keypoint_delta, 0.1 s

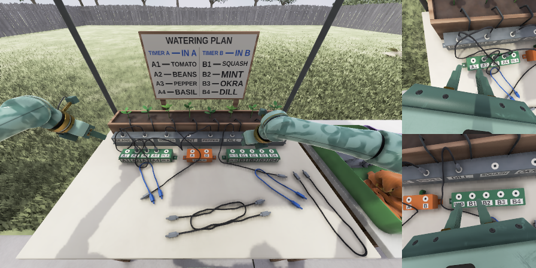R 209 432 406, -7 87 49, 99 -1 15, 34. L -420 380 399, 16 87 47, 94 1 -34, 34. Base. Head 0 43. Camera 574, 0 68 73, 100 0 0

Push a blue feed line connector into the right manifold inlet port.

R530488480499522442497523455 L500500500500500500500500500 B500500500
